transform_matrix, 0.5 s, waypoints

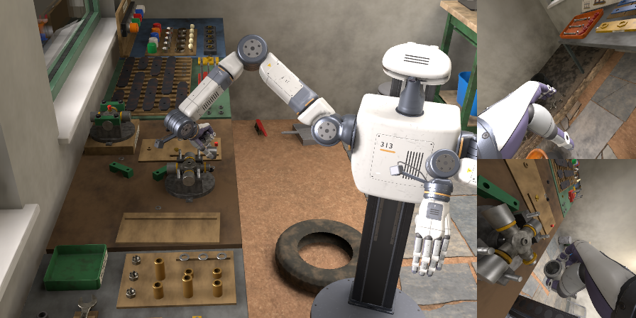R 77 -621 145, -23 53 -82, -91 -41 -1, 20, tips 16 23 124, 15 72 125, 7 44 63, -10 42 56, -22 41 51. L 475 73 220, 0 0 -100, -100 0 0, 96, tips 15 12 123, 21 -106 124, 4 -106 125, -13 -107 122, -28 -104 102. Base. Camera 1540 -38 1085, -81 -27 -52, -32 95 1
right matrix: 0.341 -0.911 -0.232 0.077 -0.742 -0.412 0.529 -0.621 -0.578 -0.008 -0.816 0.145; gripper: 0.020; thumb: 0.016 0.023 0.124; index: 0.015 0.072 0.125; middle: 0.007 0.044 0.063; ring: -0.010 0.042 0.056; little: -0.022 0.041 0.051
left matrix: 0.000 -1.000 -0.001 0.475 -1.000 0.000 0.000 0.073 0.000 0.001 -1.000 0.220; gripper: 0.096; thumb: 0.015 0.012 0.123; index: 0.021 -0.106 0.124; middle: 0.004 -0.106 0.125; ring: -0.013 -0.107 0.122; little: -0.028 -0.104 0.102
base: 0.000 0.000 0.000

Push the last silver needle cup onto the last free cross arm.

right matrix: 0.282 -0.931 -0.231 0.060 -0.710 -0.364 0.602 -0.614 -0.645 -0.006 -0.764 0.079; gripper: 0.005; thumb: 0.020 0.063 0.107; index: 0.022 0.031 0.107; ring: -0.011 0.042 0.055; little: -0.021 0.041 0.051
left matrix: 0.001 -1.000 -0.001 0.476 -1.000 -0.001 -0.001 0.073 0.001 0.001 -1.000 0.220
